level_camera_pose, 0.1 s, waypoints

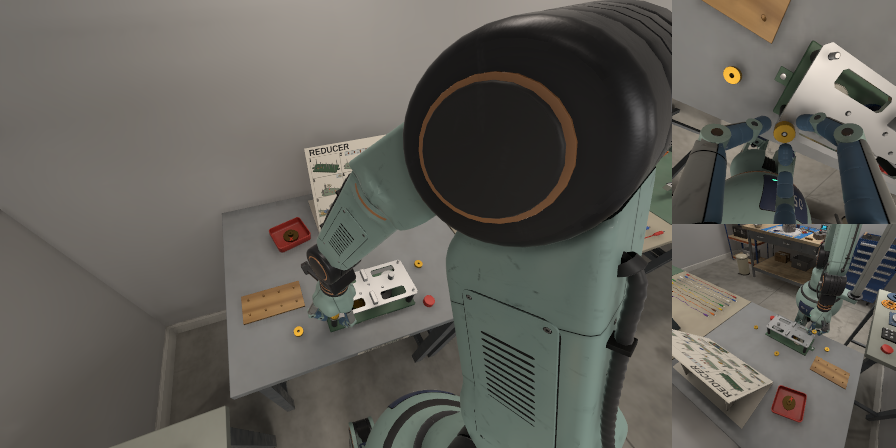R -4 629 250, 0 100 -1, 96 1 29, 35, tips 0 -25 146, 23 12 146, -21 13 146. Base. Camera 715, 0 76 65, 100 0 0
R499657313500600499596501529035t500500500i500500500m500500500 B500500500

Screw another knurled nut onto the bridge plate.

R499657313500600499595501530036m499500500
